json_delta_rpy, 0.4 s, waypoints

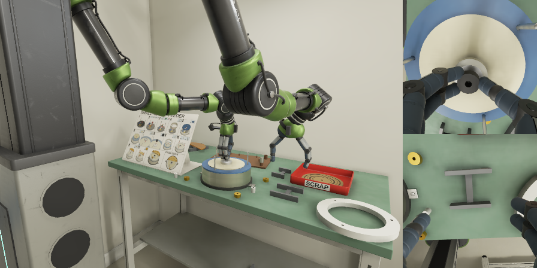R 589 -266 135, 0 -1 -100, 6 -100 1, 100, tips 0 -59 146, 12 58 147, -12 58 147. L 586 -5 111, -7 0 -100, 99 15 -7, 18, tips 0 18 145, 12 -16 146, -12 -18 146. Base. Camera -270 -506 409, 79 58 -20, 59 -80 -1

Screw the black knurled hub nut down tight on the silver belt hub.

{"right": {"position": {"x": -0.1, "y": -0.3, "z": -0.1}, "grip": 0.80, "thumb": {"thumb_x": 0.0, "thumb_y": -1.0, "thumb_z": -0.2}, "index": {"index_x": 0.0, "index_y": 0.4, "index_z": -0.1}, "middle": {"middle_x": 0.0, "middle_y": -0.5, "middle_z": -0.3}}, "left": {"position": {"x": 1.1, "y": -0.2, "z": -1.8}, "rotation": {"roll": -0.1, "pitch": -1.1, "yaw": -13.3}, "grip": 0.02, "thumb": {"thumb_x": 0.0, "thumb_y": -10.5, "thumb_z": -3.8}, "index": {"index_x": 0.0, "index_y": 7.5, "index_z": -2.4}, "middle": {"middle_x": 0.0, "middle_y": 7.9, "middle_z": -2.8}}, "base": {"forward": -0.2, "left": 0.1, "turn_left": 0.0}}
